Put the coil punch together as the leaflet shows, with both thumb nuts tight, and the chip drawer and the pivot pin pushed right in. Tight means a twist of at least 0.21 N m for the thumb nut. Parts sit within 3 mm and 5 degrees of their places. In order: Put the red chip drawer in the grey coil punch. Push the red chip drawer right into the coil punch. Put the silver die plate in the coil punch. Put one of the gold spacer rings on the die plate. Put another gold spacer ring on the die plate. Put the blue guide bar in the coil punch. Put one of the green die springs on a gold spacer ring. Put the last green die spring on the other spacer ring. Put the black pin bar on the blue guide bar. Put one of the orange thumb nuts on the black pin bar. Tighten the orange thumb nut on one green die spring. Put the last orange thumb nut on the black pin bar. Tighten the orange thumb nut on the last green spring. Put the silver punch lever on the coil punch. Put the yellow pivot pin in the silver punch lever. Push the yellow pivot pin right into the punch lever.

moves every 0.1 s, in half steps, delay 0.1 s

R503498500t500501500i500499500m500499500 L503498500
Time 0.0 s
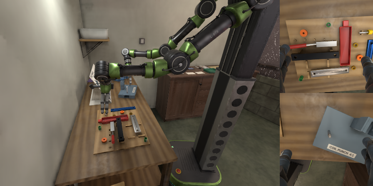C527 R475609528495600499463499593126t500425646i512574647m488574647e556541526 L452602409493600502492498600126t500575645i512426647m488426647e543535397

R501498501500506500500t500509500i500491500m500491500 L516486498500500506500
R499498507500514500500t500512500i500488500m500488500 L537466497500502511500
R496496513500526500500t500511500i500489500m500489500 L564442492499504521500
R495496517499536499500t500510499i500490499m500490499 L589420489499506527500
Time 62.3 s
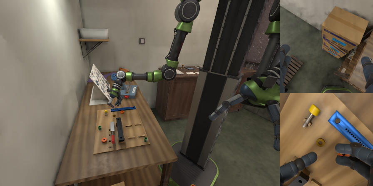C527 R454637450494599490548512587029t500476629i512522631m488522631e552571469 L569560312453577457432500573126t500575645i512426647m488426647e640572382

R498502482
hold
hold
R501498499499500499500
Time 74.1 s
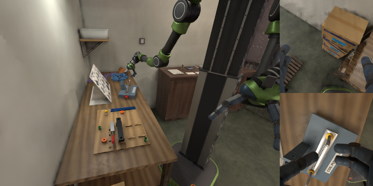C527 R477619572488599496591513541025t500478630i512521631m488521631e545560508 L569560313453577457432500573126t500575645i512426647m488426647e640572381

hold
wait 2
Rt500493506i500506506m500506506
Rt500477515i500522515m500522515
Rt500458517i500541517m500541517
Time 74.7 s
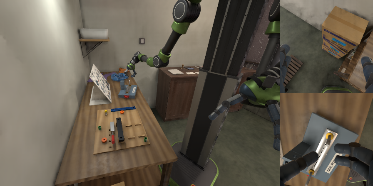C527 R477619572488599496591513541032t500475633i512524634m488524634e545560508 L569560313453577457432500573126t500575645i512426647m488426647e640572381

Rt500458510i500546509m500546509
hold
Rt500484498m500517498
Ri500506499m500506499
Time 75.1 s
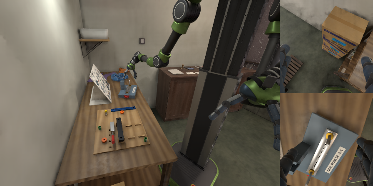C527 R477619572488599496591513541123t500431647i512571647m488570647e545560507 L569560313453577457432500573126t500575645i512426647m488426647e640572381

hold
R503498497499498501500t500504500i500495500m500495500
R502494477500492500500t500512500i500488500m500488500
R503492453501482499500i500488500m500488500
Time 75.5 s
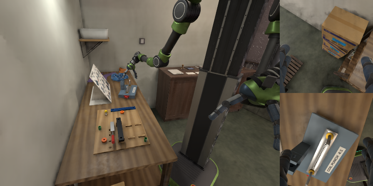C527 R477619572488599496590513541126t500428646i512571647m488571647e545561507 L569560313453577457432500573126t500575645i512426647m488426647e640572381

R503492422503470497500t500510499i500489499m500489499
R504492398504460499500t500510500i500489500m500489500
R505496383504454499500t500511500i500489500m500489500
R505498374504452499500t500512500i500488500m500488500
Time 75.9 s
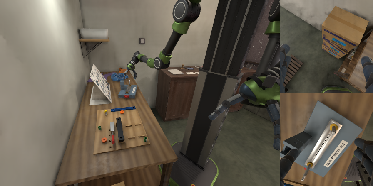C527 R477618560489599496583511555097t500442646i512556647m488556647e547564499 L569560313453577457432500573126t500575645i512426647m488426647e640572381

R504500373503452497500t500511500i500488500m500488500
R505504371503450497500t500511500i500488500m500488500
R505506371503450497500t500511500i500488500m500488500
R505510371503450497500t500511500i500488500m500488500
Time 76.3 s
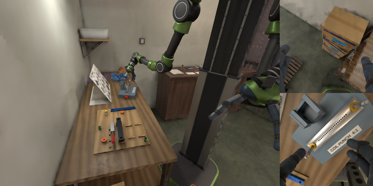C527 R477619540492600496566508575069t500455646i512542647m488542647e550568489 L569560312453577457432500573126t500575645i512426647m488426647e640572381

R505512371503450497500t500512500i500489500m500489500
R505516371503450497500t500504499i500497499m500497499
R505518371503450497500t500515497i500488498m500488498
R505522371503450497500t500504499i500497499m500497499
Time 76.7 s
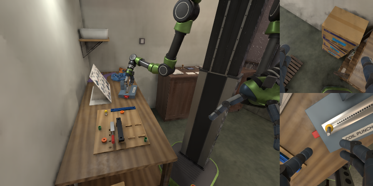C527 R478621520494600497543505590048t500466645i512532646m488532646e554570480 L569560312453577457432500573126t500575645i512426647m488426647e640572381

R505524371503450497500t500513497i500490498m500490498
R505528371503450497500t500496501i500503501m500503501
R506530373503450497500m500503501
R506532373503450497500
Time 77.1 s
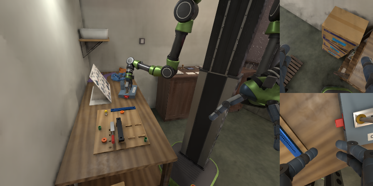C527 R478625500497600498518503598035t500474644i512526645m488526645e558571474 L569560312453577457432500573126t500575645i512426647m488426647e640572381

R505536374503452497500t500497501
R505538380503454497500
R504536395503458497500
R506532414501466499500
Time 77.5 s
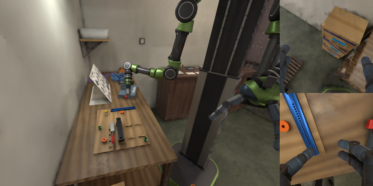C527 R478631480499600500492500600043t500469645i512529646m488529646e559572471 L569560312453577457432500573126t500575645i512426647m488426647e640572382

R505522443500478500500
R502512469500488500500
R503504489
hold
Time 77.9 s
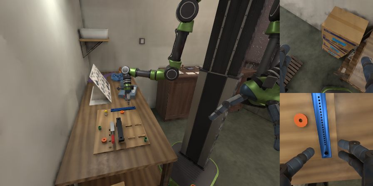C527 R479634471500600501480499598043t500469645i512529646m488529646e559572470 L569560312453577457432500573126t500575645i512426647m488426647e640572382

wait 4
R501498501
hold
hold
R500524500
R499550499
R500566497499498501500
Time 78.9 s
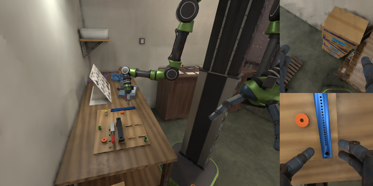C527 R478636471500600501479499598043t500469645i512529646m488529646e559572471 L569560312453577457432500573126t500575645i512426647m488426647e640572382

R501568499
R501560499
R501550501
R501534501
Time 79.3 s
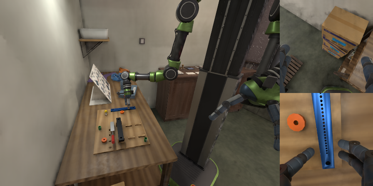C527 R478646471500600500479500598043t500469645i512529646m488529646e557572471 L569560312453577457432500573126t500575645i512426647m488426647e640572382

hold
hold
hold
hold
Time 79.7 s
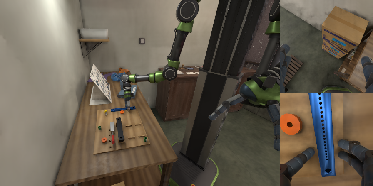C527 R478649471499600500479500598043t500469645i512529646m488529646e556571471 L569560312453577457432500573126t500575645i512426647m488426647e640572382

Rt500504500i500496500m500497500
Rt500505500m500496500
Ri500495500
Rt500505500i500495500m500496500
Rt500505500i500496500m500496500
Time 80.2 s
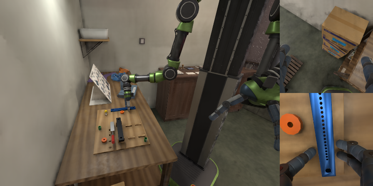C527 R478649471499600500479500598035t500473645i512525646m488525646e556571471 L569560312453577457432500573126t500575645i512426647m488426647e640572382

Rt500505500i500496500m500496500
Rt500505500i500496500m500496500
Rt500505500i500496500m500496500
Rt500502500i500501500m500496500
Rt500506498i500496499m500496499
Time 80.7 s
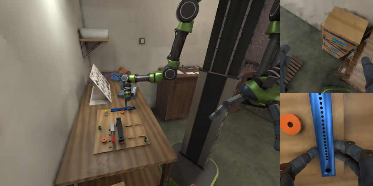C527 R478649471499600500479500598028t500477646i512522647m488521647e556571471 L569560312453577457432500573126t500575645i512426647m488426647e640572382

Rt500518493i500486495m500488496
Rt500529486i500477491m500479491
R503498500t500531484i500475490m500476490
R503480500t500530485i500475490
R501460501500502500500t500529486m500476490
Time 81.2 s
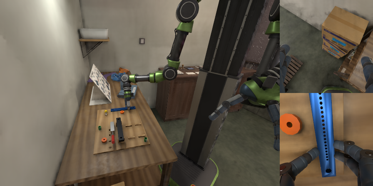C527 R478650471499600500479500598023t500480644i512520646m488520646e557572471 L569560312453577457432500573126t500575645i512426647m488426647e640572382

R502434510500508500500
R500416523500518500500
R501414540500530500500
R498420554501540501500
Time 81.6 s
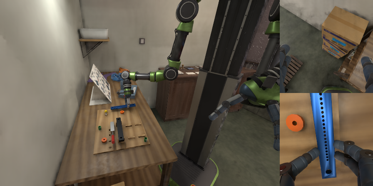C527 R478640473500600500484500599023t500480644i512520646m488520646e559572471 L569560312453577457432500573126t500575645i512426647m488426647e640572382

R498430562501548501500
R497436567501552501500
R497442569501554501500
R497446569500554503500
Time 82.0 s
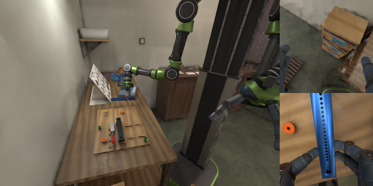C527 R478629482499600501509499600023t500480644i512520646m488520646e561572471 L569560312453577457432500573126t500575645i512426647m488426647e640572382

R497450569501554504500
R498454568503554503500
R497458569503554503500
R497462569501554501500
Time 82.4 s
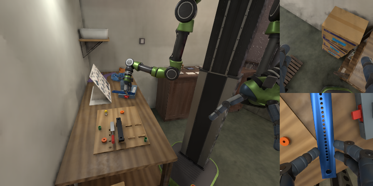C527 R477622493499600502537499593023t500480644i512520646m488520646e562572472 L569560312453577457432500573126t500575645i512426647m488426647e640572382

R497464569501554501500
R498468571503554503500
R498472571503554503500t500528487i500474489
R497474569503554503500
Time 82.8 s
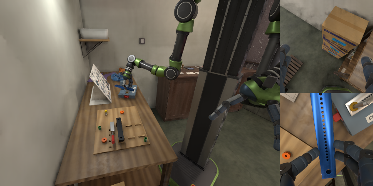C527 R476617504499600503562499578023t500480644i512520646m488520646e562572473 L569560312453577457432500573126t500575645i512426647m488426647e640572381

R497478569503554503500
R497480569503554503500
R498486568503552503500
R498488568501552501500
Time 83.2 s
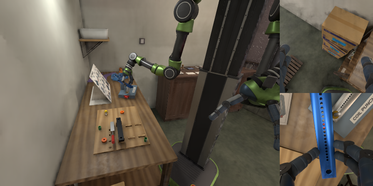C527 R475614514499600504582499557023t500480644i512520646m488520646e560572474 L569560312453577457432500573126t500575645i512426647m488426647e640572381

R498492568501554501500
R497494569503554503500
R498498571503554503500
R498502571503554503500
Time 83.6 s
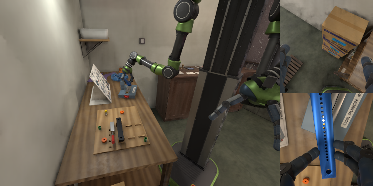C527 R474613525499600505595499531023t500480644i512520646m488520646e559571476 L569560312453577457432500573126t500575645i512426647m488426647e640572381

R498506568503552503500
R498510565503550503500
R498514559503544503500
R499516547503538500500
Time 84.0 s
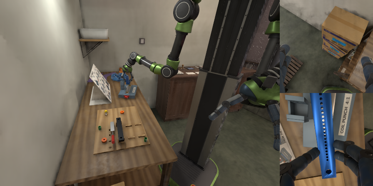C527 R474614536500600506600500503023t500480644i512520646m488520646e557571479 L569560312453577457432500573126t500575645i512426647m488426647e640572381

R501512531503526500500
hold
hold
hold
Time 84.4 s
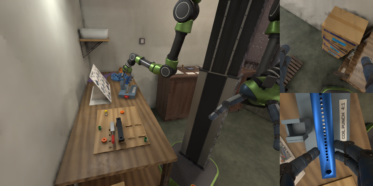C527 R473617541501600506599500489023t500480644i512520646m488520646e556571480 L569560313453577457432500573126t500575645i512426647m488426647e640572381

hold
hold
hold
R501514501500498497500
R501528501500496494500
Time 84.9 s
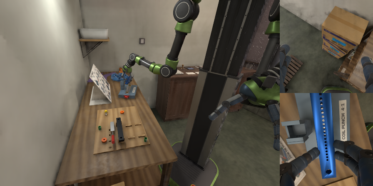C527 R473617541501600506599500489023t500480644i512520646m488520646e556571480 L569560312453577457432500573126t500575645i512426647m488426647e640572381

R501536501
R503534500t500527488i500474488m500475490
R503530500
R503528500
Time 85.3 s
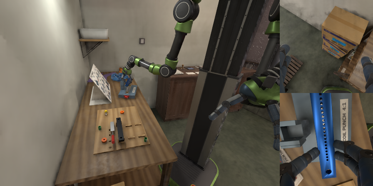C527 R473623541503600506600497491023t500480644i512520646m488520646e555571480 L569560313453577457432500573126t500575645i512426647m488426647e640572381

R503532500500500500500
R503538500
R503550500
R503560500
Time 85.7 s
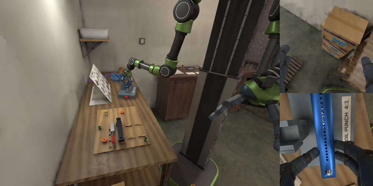C527 R473629541503600506600497490023t500479644i512520646m488520646e555570480 L569560312453577457432500573126t500575645i512426647m488426647e640572381

R503558500
R503548500
R503530500
hold
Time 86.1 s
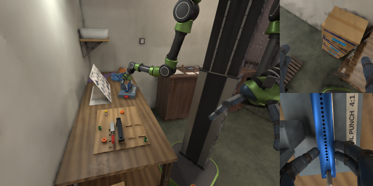C527 R473637541503600506599497490023t500479644i512520646m488520646e554570481 L569560313453577457432500573126t500575645i512426647m488426647e640572381

hold
hold
hold
R501498501500500500500t500521492i500480492m500481493
Rt500507498i500493498m500493498
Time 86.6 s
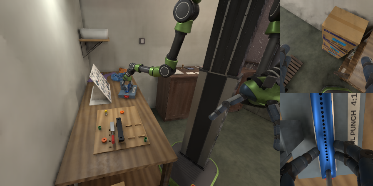C527 R473638541503600506600497490024t500479644i512520646m488520646e554570481 L569560312453577457432500573126t500575645i512426647m488426647e640572381

Rt500499500i500501500m500501500
Rt500498500i500502500m500502500
Rt500497500i500503500m500503500
Rt500497500i500504500m500504500
R503498500t500495500i500505500m500505500
